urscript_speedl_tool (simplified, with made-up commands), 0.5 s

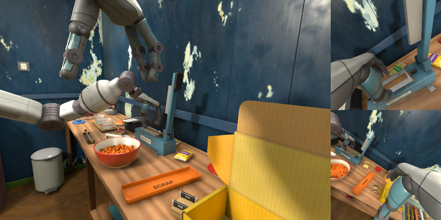R -92 -14 304, 0 100 0, 81 0 59, 119, tips 21 -14 152, 30 130 154, 6 130 155. L -69 228 847, 2 100 1, -81 3 -59, 53, tips 22 -21 153, 33 -94 155, 9 -95 155. Base. Camera 345, 0 18 98, 100 -2 0

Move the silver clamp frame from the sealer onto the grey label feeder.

right: speedl(in_tool([0.000, 0.000, 0.000, 0.00, 0.00, 0.00]), a=5)
right: rq_move(0)
right: set_thumb([0.000, 0.000, 0.000])
right: set_index([0.000, 0.000, 0.000])
right: set_middle([0.000, 0.000, 0.000])
left: speedl(in_tool([0.000, 0.001, 0.051, 0.00, 0.00, 0.00]), a=5)
left: rq_move(142)
left: set_thumb([0.000, 0.000, 0.000])
left: set_index([0.000, 0.000, 0.000])
left: set_middle([0.000, 0.000, 0.000])
set_base([0.000, 0.000, 0.000])
